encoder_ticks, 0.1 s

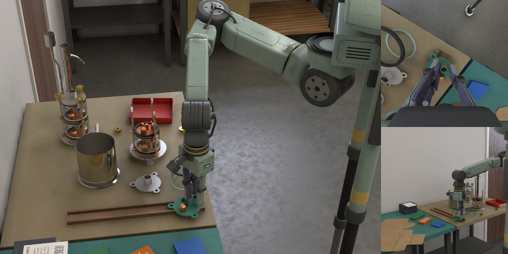R joints 25 104 -98 129 -84 75 51, 519 234 56, 0 0 -100, -79 62 0, 22. Torso joints 581. Base. Camera 267 1300 1026, 20 -80 -57, -97 -24 0
2330,3227,935,3514,1090,2906,2623,22,581,0,0,2048

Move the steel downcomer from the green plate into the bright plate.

2330,3227,935,3513,1090,2905,2623,9,581,0,0,2048
